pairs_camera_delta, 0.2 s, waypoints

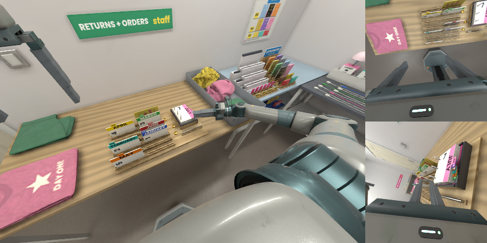R 77 -44 737, -98 9 18, 20 43 88, 23. L -326 -37 277, 0 66 75, 89 -35 31, 128. Base. Camera 1462, 0 -66 -75

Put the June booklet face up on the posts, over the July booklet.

R: position x=-19 y=-9 z=-22 rotation rx=+9.4 ry=-3.4 rz=-8.3 | L: position x=+0 y=+0 z=-1 rotation rx=+0.1 ry=+0.0 rz=+0.0 | base forward=+0 left=+0 turn_left=+0.0
